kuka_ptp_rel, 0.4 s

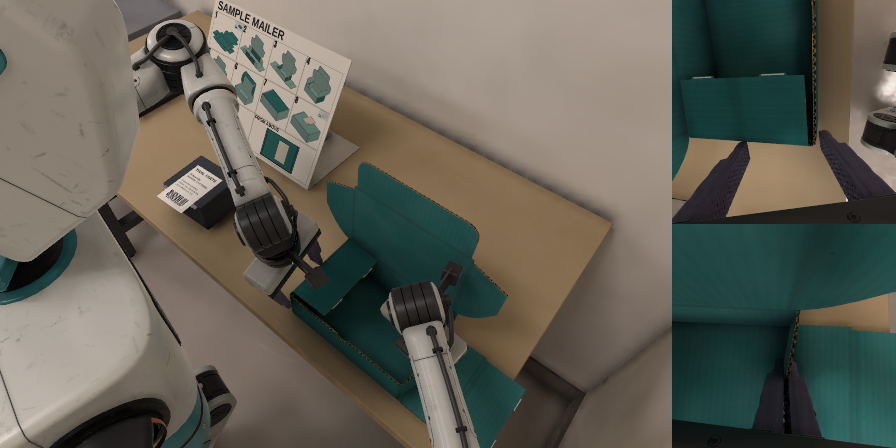R joints 58 49 -69 114 54 -85 57, 477 -205 18, 30 1 -95, 7 -100 1, 3. L joints 99 9 -104 114 81 -86 32, 366 19 75, 25 13 -96, -93 -26 -27, 85. Torso joints 314. Base. Camera 143 -365 790, 39 49 -78, 78 -62 0

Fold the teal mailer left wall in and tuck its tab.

R: PTP_REL {A1 0.03, A2 -0.11, A3 -0.03, A4 -0.44, A5 0.10, A6 0.10, A7 -0.30}
R: GRIP(0.0)
L: PTP_REL {A1 -2.46, A2 -1.47, A3 0.40, A4 -7.41, A5 3.73, A6 2.24, A7 -7.50}
L: GRIP(84.3)
SET_torso({t1 -0.9})
